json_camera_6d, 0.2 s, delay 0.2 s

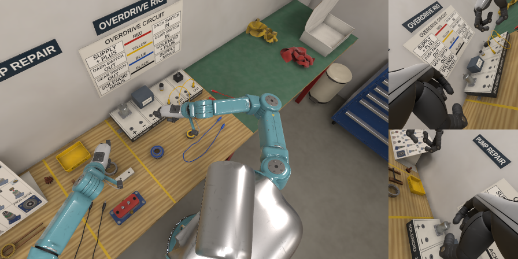R -134 -48 1028, -37 24 90, -91 -29 -30, 13, tips 17 27 106, 17 66 108, 6 44 74. L -334 101 919, -14 17 98, 2 99 -17, 13, tips 18 -28 107, 17 -67 108, 6 -44 74. Base. Camera 1141, 8 -47 -88
{"right": {"position": [-0.134, -0.048, 1.028], "rotation": [-0.190, 0.926, -0.326, -0.909, -0.292, -0.299], "gripper": 0.013, "thumb": [0.017, 0.027, 0.106], "index": [0.017, 0.066, 0.108], "middle": [0.006, 0.044, 0.074]}, "left": {"position": [-0.334, 0.101, 0.919], "rotation": [0.990, 0.007, 0.141, 0.017, 0.986, -0.167], "gripper": 0.013, "thumb": [0.018, -0.028, 0.107], "index": [0.017, -0.067, 0.108], "middle": [0.006, -0.044, 0.074]}, "base": [0.000, 0.000, 0.000]}

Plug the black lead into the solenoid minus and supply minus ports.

{"right": {"position": [-0.133, -0.048, 1.029], "rotation": [-0.190, 0.926, -0.327, -0.909, -0.292, -0.298], "gripper": 0.012, "thumb": [0.017, 0.028, 0.106], "index": [0.017, 0.066, 0.108], "middle": [0.006, 0.044, 0.073]}, "left": {"position": [-0.334, 0.101, 0.920], "rotation": [0.990, 0.005, 0.141, 0.019, 0.986, -0.167], "gripper": 0.012, "thumb": [0.018, -0.027, 0.107], "index": [0.017, -0.067, 0.108], "middle": [0.006, -0.044, 0.074]}, "base": [-0.007, 0.114, 0.000]}
